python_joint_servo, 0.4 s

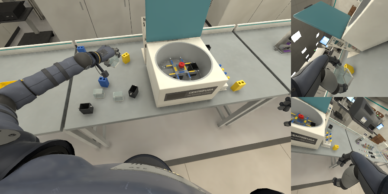R joints 120 109 -113 135 65 -71 39, 381 -419 277, -1 0 -100, 99 -15 -1, 43, tips 15 18 125, 24 76 125, 7 76 125, -10 40 66, -21 39 60. L joints 35 59 -48 97 34 -27 13, 634 319 160, 49 10 -87, -78 50 -38, 58, tips 15 -9 124, 24 -84 125, 6 -80 125, -10 -43 56, -22 -42 51. Torso joints 749. Base. Camera 117 15 666, 52 11 -85, 21 -98 0
right.servo_j([2.095, 1.897, -1.980, 2.355, 1.135, -1.235, 0.673])
right.gripper.move(0.043)
right.move_thumb(0.015, 0.018, 0.125)
right.move_index(0.024, 0.076, 0.125)
right.move_middle(0.007, 0.076, 0.125)
right.move_ring(-0.010, 0.040, 0.066)
right.move_little(-0.021, 0.039, 0.060)
left.servo_j([0.618, 1.029, -0.845, 1.697, 0.585, -0.470, 0.235])
left.gripper.move(0.058)
left.move_thumb(0.015, -0.009, 0.124)
left.move_index(0.024, -0.084, 0.125)
left.move_middle(0.006, -0.080, 0.125)
left.move_ring(-0.010, -0.043, 0.056)
left.move_little(-0.022, -0.042, 0.051)
torso.move(0.749)
base.move(0.000, 0.000, 0.000)

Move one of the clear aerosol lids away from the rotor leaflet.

right.servo_j([2.095, 1.898, -1.980, 2.355, 1.135, -1.235, 0.673])
right.move_thumb(0.014, 0.018, 0.125)
right.move_index(0.024, 0.077, 0.125)
left.servo_j([0.461, 0.796, -0.740, 1.539, 0.249, -0.452, 0.359])
left.gripper.move(0.044)
left.move_thumb(0.016, -0.027, 0.123)
left.move_index(0.023, -0.073, 0.124)
left.move_middle(0.006, -0.074, 0.123)
left.move_little(-0.021, -0.041, 0.052)
base.move(0.000, 0.000, 0.001)
